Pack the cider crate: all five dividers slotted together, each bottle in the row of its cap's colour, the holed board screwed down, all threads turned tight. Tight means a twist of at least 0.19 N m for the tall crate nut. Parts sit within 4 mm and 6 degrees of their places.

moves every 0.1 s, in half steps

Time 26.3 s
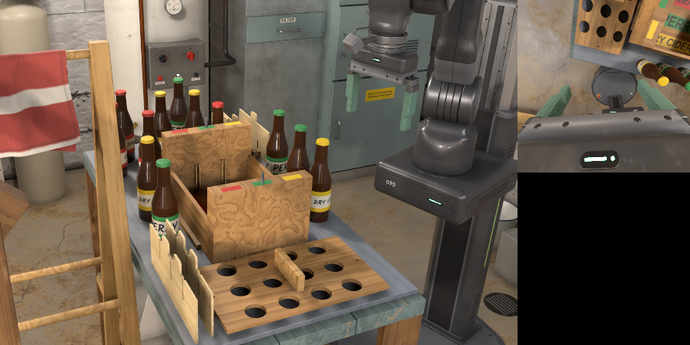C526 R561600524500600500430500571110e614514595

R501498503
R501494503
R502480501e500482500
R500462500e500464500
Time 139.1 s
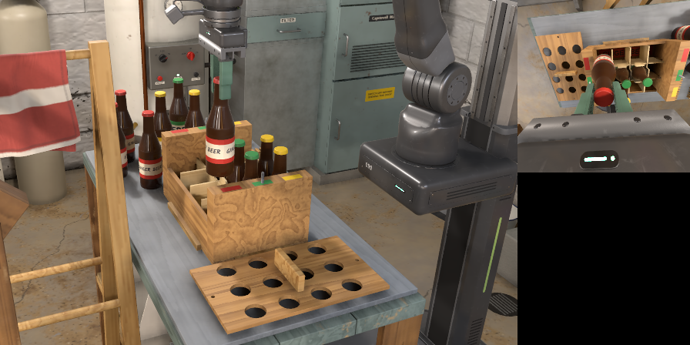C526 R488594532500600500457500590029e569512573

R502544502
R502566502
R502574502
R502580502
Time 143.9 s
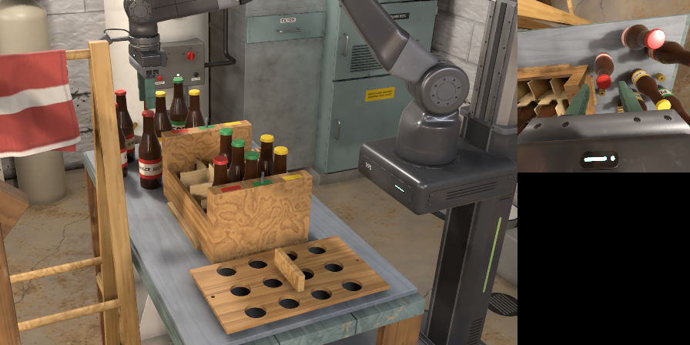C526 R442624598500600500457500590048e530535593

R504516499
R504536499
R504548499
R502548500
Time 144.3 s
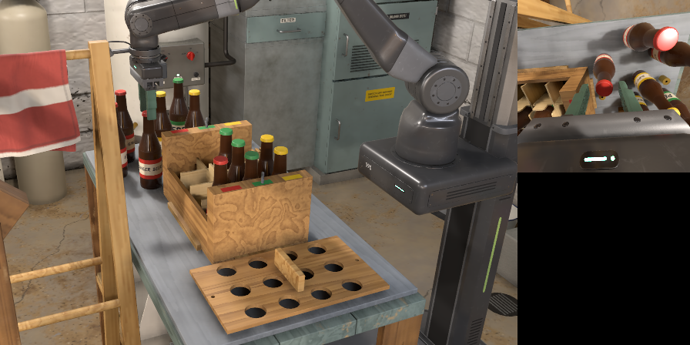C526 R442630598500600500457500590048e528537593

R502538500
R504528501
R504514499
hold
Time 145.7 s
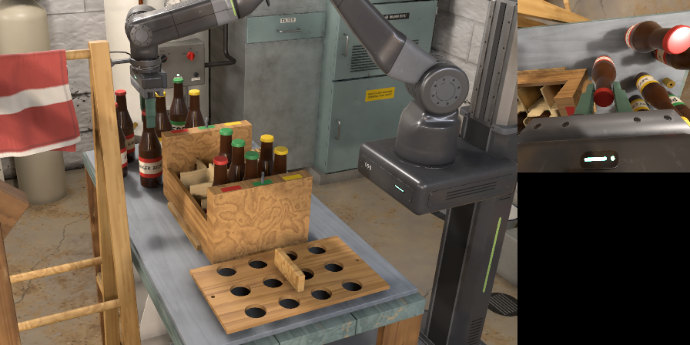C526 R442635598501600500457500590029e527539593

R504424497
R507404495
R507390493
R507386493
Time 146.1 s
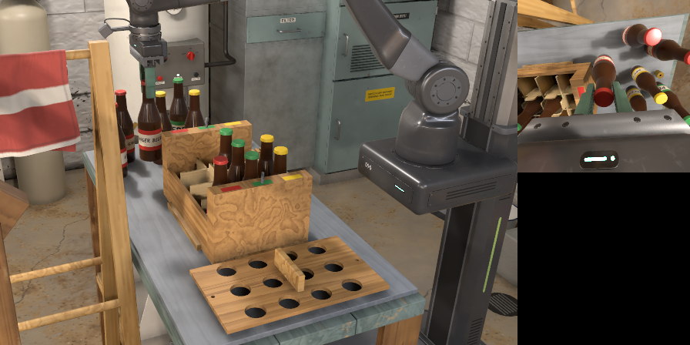C526 R443615597501600500457500590029e532533593

R507384493
R509386489
R521394476
R534408458
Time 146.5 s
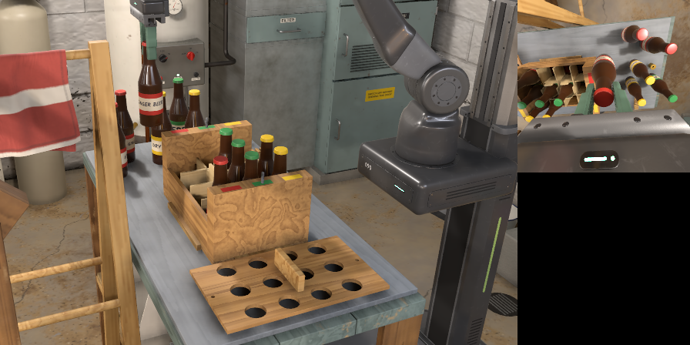C526 R446592593501600500457500591029e538527592

R550438436
R563470419
R570492412
R570498410
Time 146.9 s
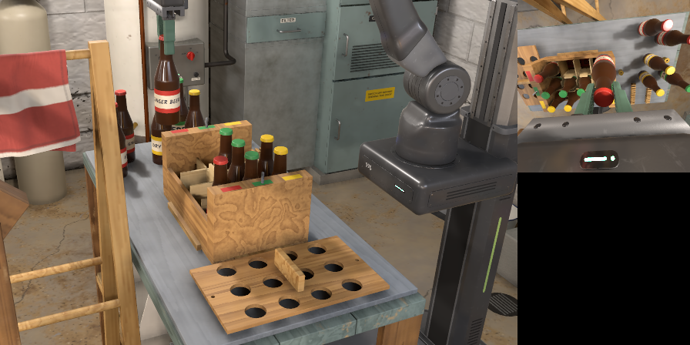C526 R459587576500600500457500590029e549519587

R570502412
R570504412
R570506412
R567512414
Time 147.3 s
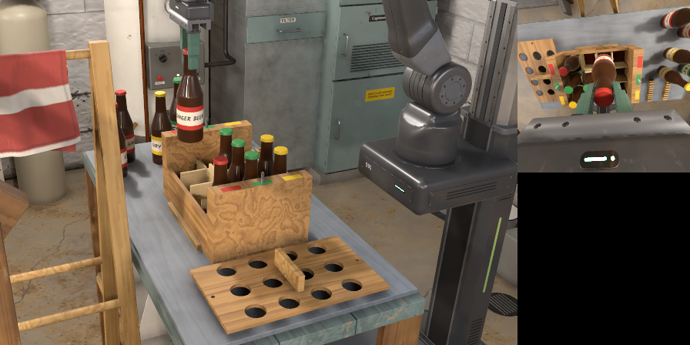C526 R473589557500600500457500590029e560514582

R560534427
R546556441
R529558465500500500500
R514546486
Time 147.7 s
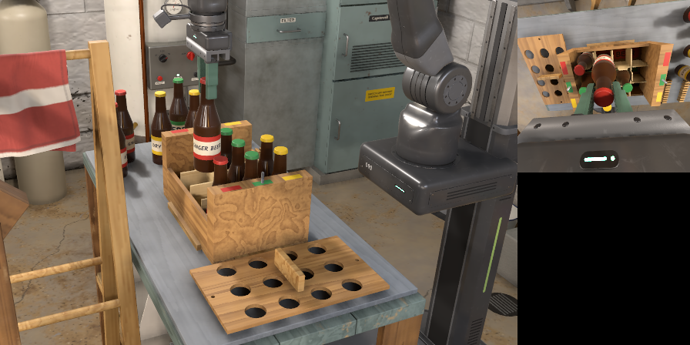C526 R481600546500600500457500590029e564513577

R506524499
hold
hold
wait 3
R502496502
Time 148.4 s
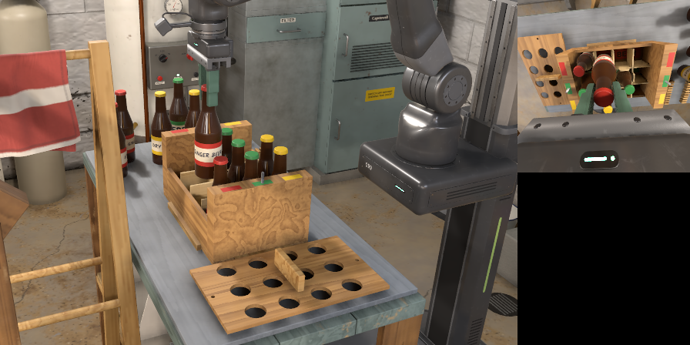C526 R482603546500600500457500590029e564513576

R501496504
hold
hold
hold
R502520500
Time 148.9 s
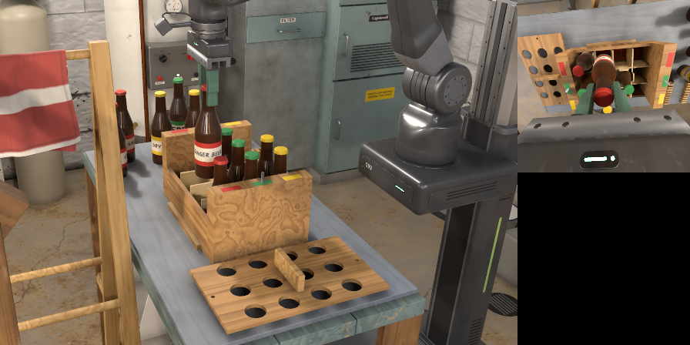C526 R481603547500600500457500590029e564513577

R502546500
R502566500
R502576500
R502580502
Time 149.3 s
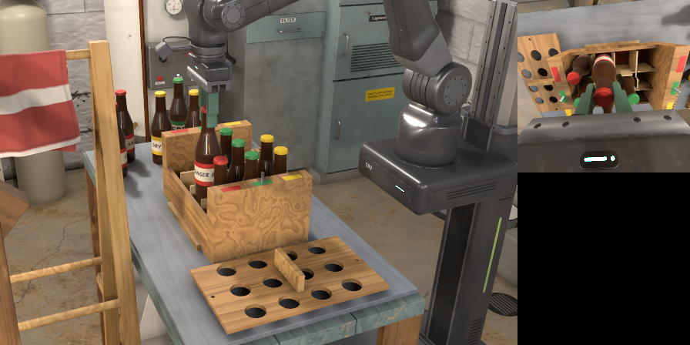C526 R481616546500600500457500590029e560516574

R502578502
R502564502
R504550501
R504534501
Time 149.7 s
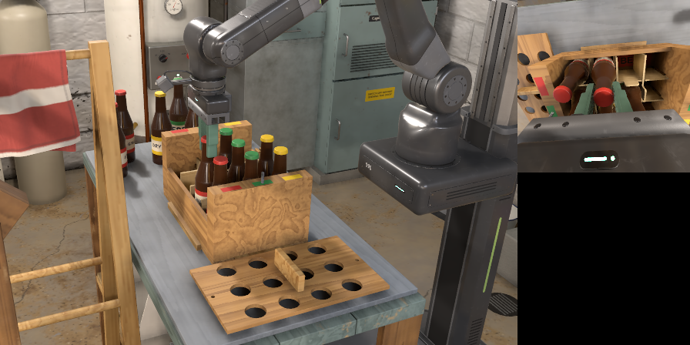C526 R481631546500600500457500590029e554520571

R502522500
R502510502
hold
hold
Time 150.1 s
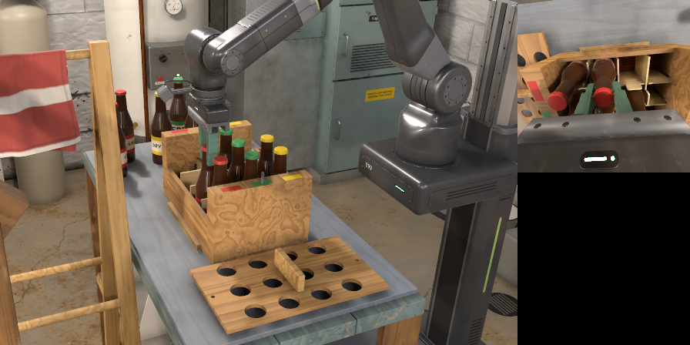C526 R481635546500600500457500590029e553522570

hold
R502500500500500500519
hold
hold
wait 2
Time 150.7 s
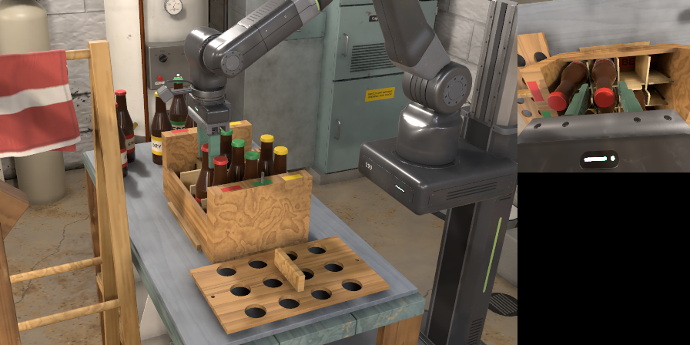C526 R481635546500600500457500590048e553522570

hold
R502494502
R502472502
R501446506
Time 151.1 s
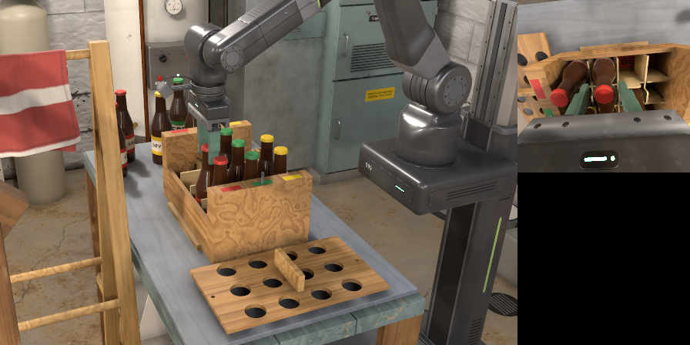C526 R481633546500600500457500590048e554521571

R499422522
R495414542
R489436571
R484468597
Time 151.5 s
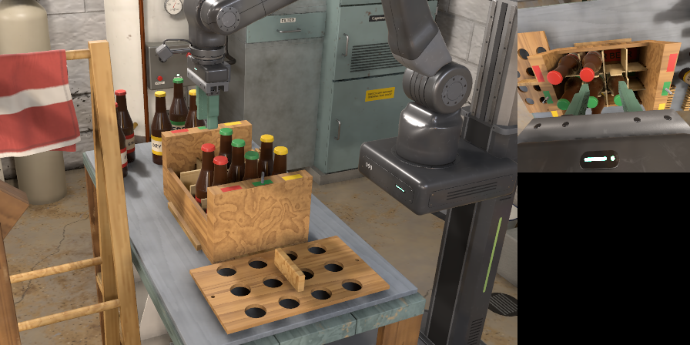C526 R480617558500600500457500590048e559515578

R482494609
R484506611
R484510611
R482510611
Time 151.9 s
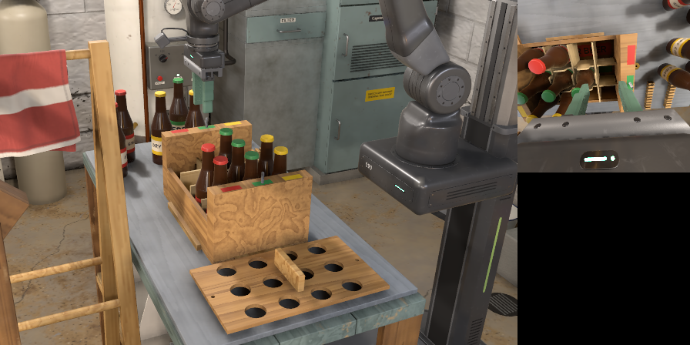C526 R476618578500600499457501590048e557514587

R482510609
R484510609
R484508609
R484510609
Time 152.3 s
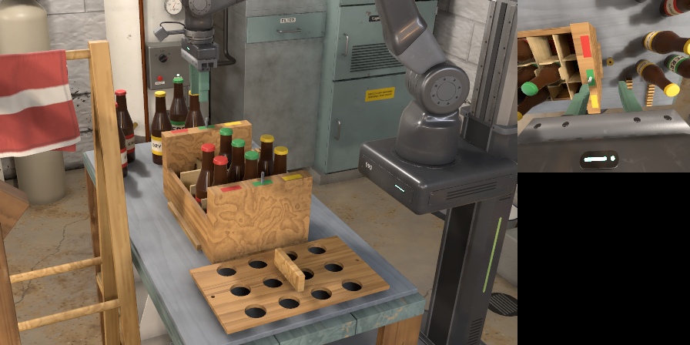C526 R471620605500600499457501590048e552516596

R482510609
R484510609
R484508607
R485508601
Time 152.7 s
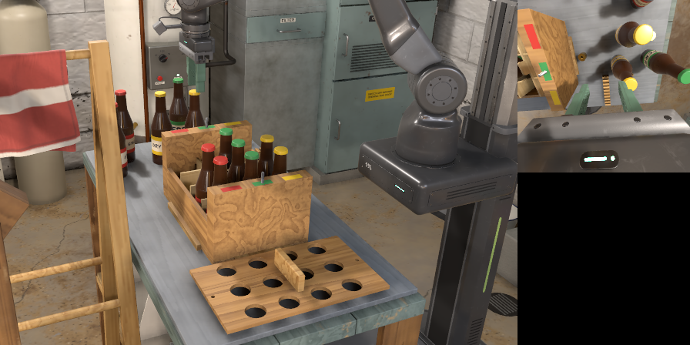C526 R467623628500600499457501590048e547519606

R488506581
R493504556
R499502526
hold
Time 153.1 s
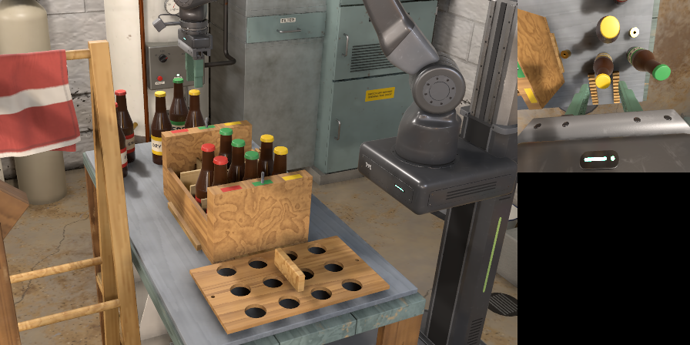C526 R466624638500600499457501590048e544522612

R502498498
hold
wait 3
R504498497
hold
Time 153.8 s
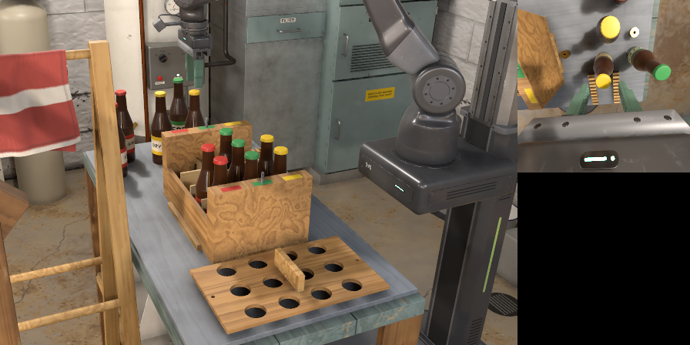C526 R466624638500600500457500590048e544522612

hold
hold
R502516498
R502534498
R502546498
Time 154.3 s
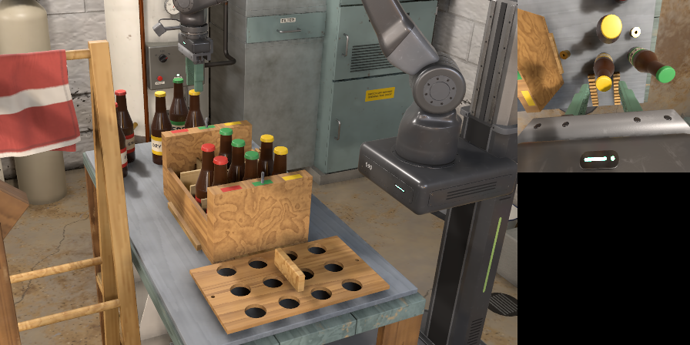C526 R466628638500600500457500590048e542523612

R502546498
R504540499
R502528500
hold
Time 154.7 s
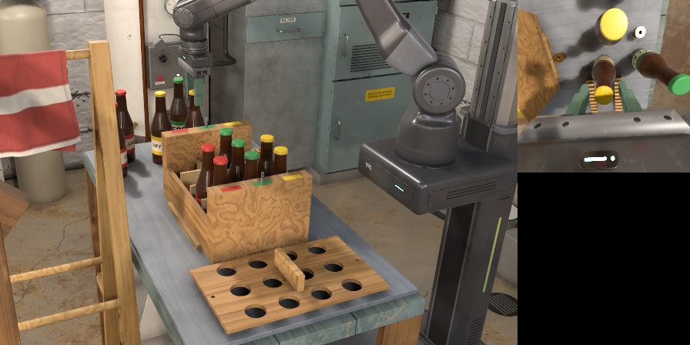C526 R465636638500600500457500590048e539526613

R502504498
R504498499
R504498499500500500460
R502496500500500500460
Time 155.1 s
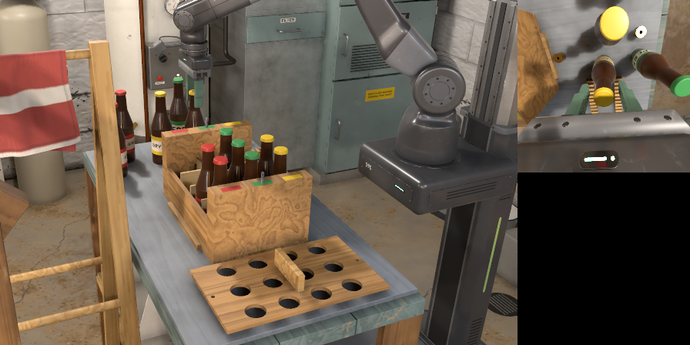C526 R466637638500600500457500590048e538526613

R502498498500500500460
R502498498500500500460
R502498498500500500471
hold
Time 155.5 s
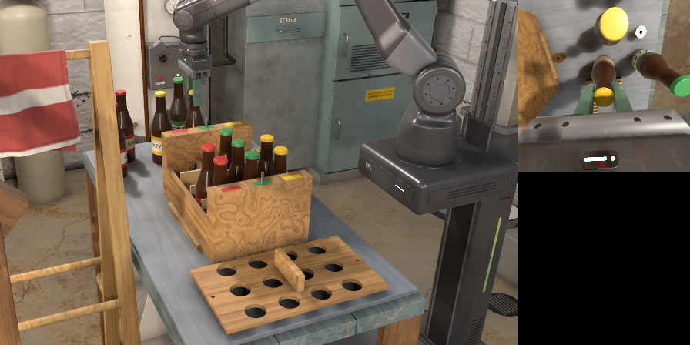C526 R465637638500600500457500590029e538526613

R504488499
R504468497
R509440489
R515412478
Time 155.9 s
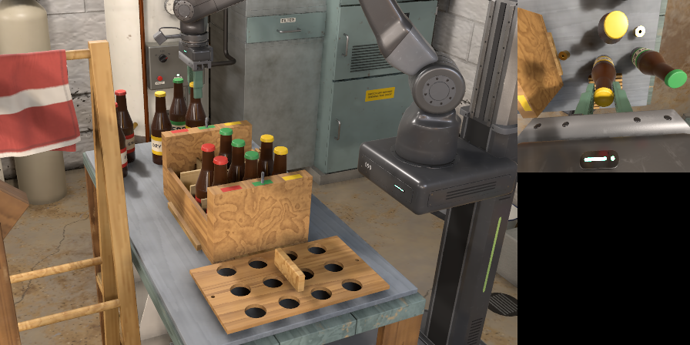C526 R467629636501600500457501590029e541524612

R523400465
R530400453
R537406444
R540408439
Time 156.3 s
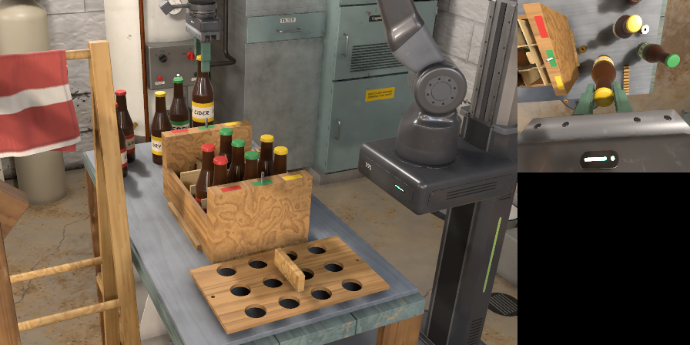C526 R473609626500600500457500590029e554515607

R543412435
R545416431
R550428424
R555444416
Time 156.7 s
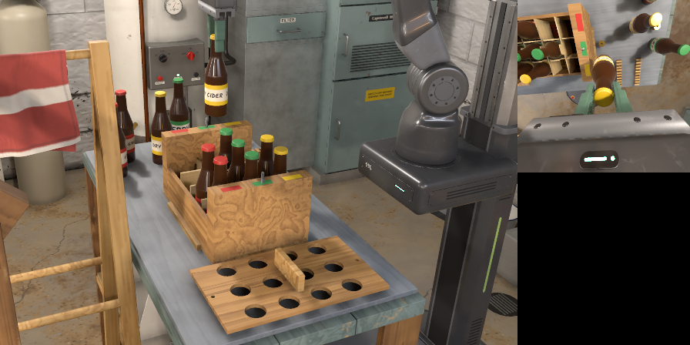C526 R482593611500600500457500590029e569507602

R558464409
R560480405
R563490403
R563496403
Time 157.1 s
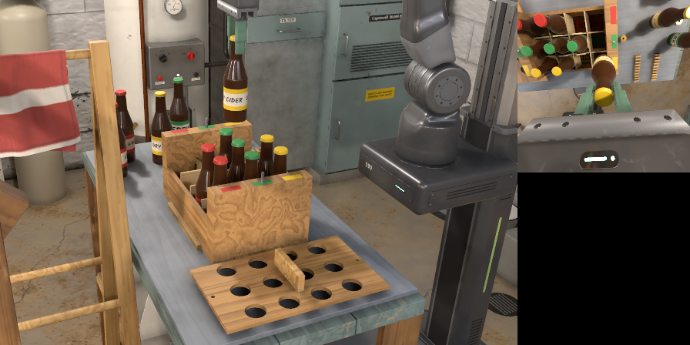C526 R493590593500600500457500590029e582503597

R558514409
R550540422
R537556444500500500500
R520554470
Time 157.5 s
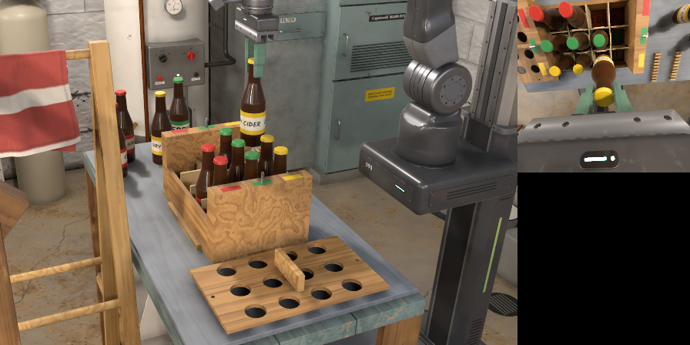C526 R504599576500600500457500590029e587502594

R507538491
R502516498
hold
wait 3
R502498502
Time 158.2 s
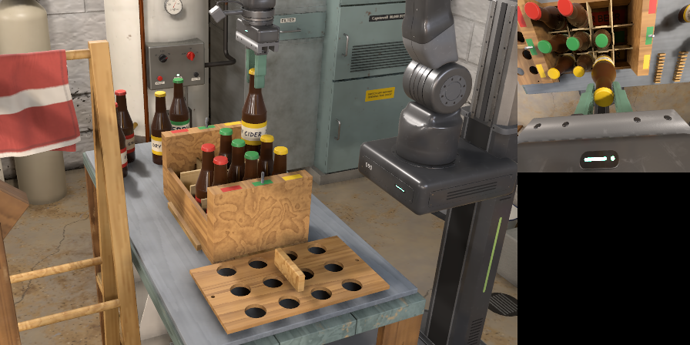C526 R504602575500600500457500590029e585503593

hold
R502498502
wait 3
R502520500
R500544500
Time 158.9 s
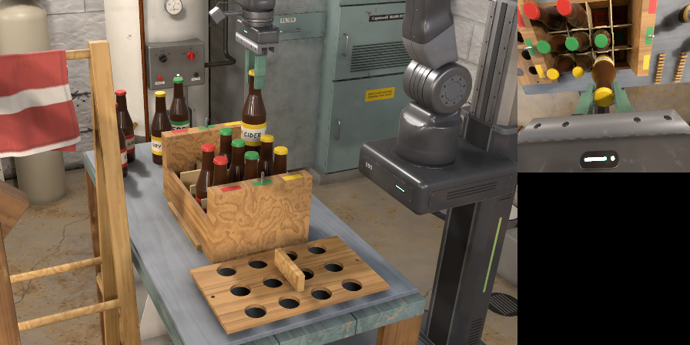C526 R504604575500600500457500590029e584503593

R500566500
R502574500
R504580501
R504578501
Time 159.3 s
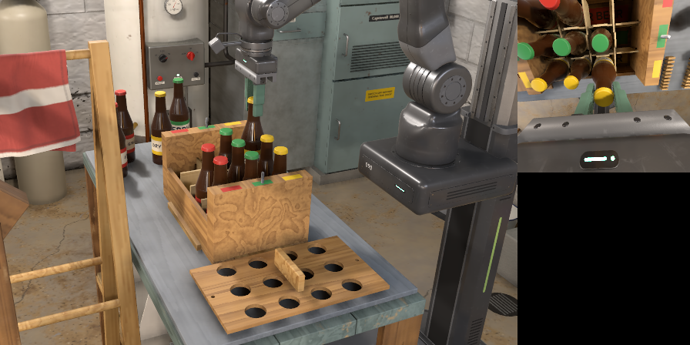C526 R504621575500600500457500590029e576506589

R502566502
R502550502
R502534500
R504522501
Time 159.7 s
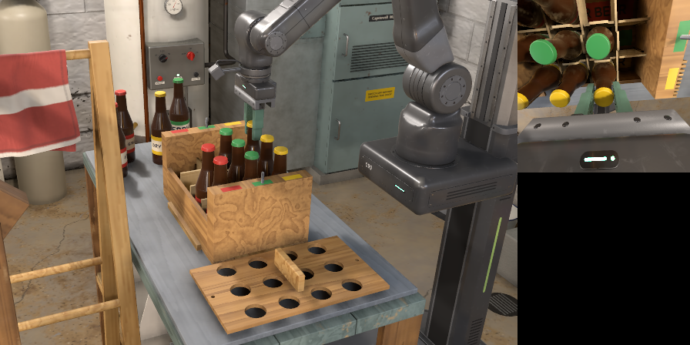C526 R504632576500600500457500590029e569509586

R504508501
hold
hold
R502502500500500500519
hold
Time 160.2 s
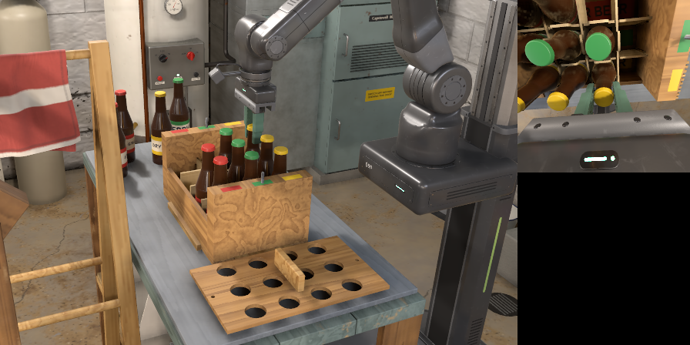C526 R504634575500600500457500590029e568509586

hold
hold
R502494500
R502472502
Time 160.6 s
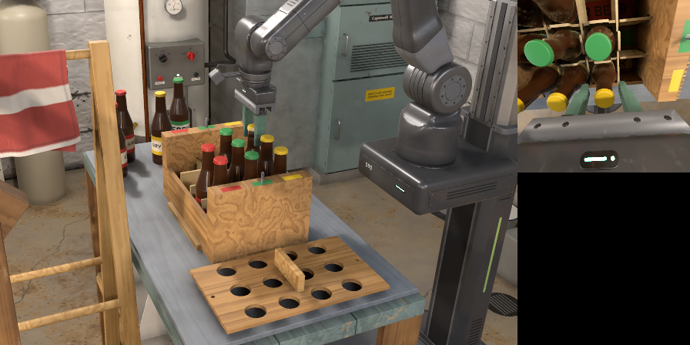C526 R504635575500600500457500590048e568509586

R497444506
R486422516
R470414530
R447440552
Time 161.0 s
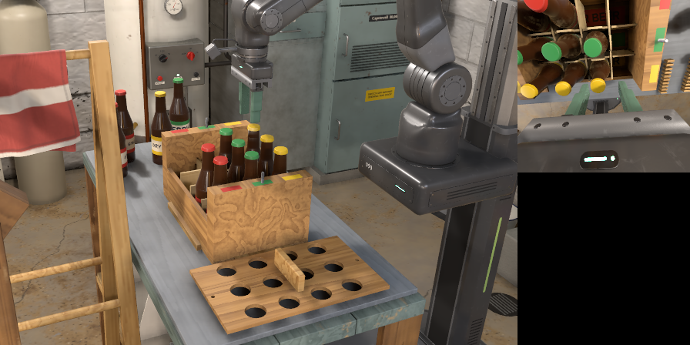C526 R501620579500600500457500590048e574506590

R431474570
R421498579
R420508579
R420512579
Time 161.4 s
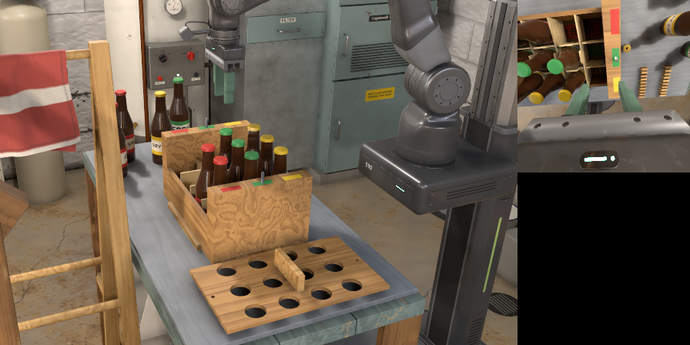C526 R484617594500600500457500590048e563510594

R419512579
R421512579
R421512579
R421512579
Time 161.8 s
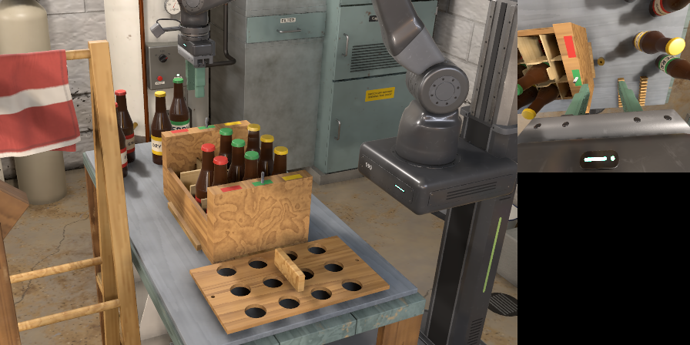C526 R467620611500600500457500590048e548518600

R422512577
R424510575
R426510571
R442508559
